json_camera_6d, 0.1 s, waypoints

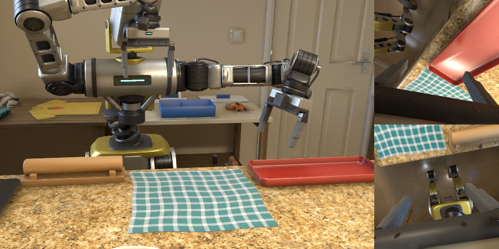R -106 -140 1038, -2 96 28, -98 4 -20, 110. L 246 30 1055, -32 93 17, 53 33 -78, 110. Base. Camera 415, 2 -96 -28
{"right": {"position": [-0.106, -0.140, 1.038], "rotation": [0.209, 0.278, -0.938, -0.978, 0.043, -0.205], "gripper": 0.110}, "left": {"position": [0.246, 0.030, 1.055], "rotation": [0.788, 0.159, 0.595, 0.527, 0.328, -0.784], "gripper": 0.110}, "base": [0.000, 0.000, 0.000]}

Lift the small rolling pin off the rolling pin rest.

{"right": {"position": [-0.106, -0.141, 1.038], "rotation": [0.209, 0.278, -0.938, -0.978, 0.043, -0.205], "gripper": 0.110}, "left": {"position": [0.241, 0.031, 1.048], "rotation": [0.850, 0.139, 0.508, 0.449, 0.311, -0.837], "gripper": 0.110}, "base": [0.000, 0.000, 0.000]}
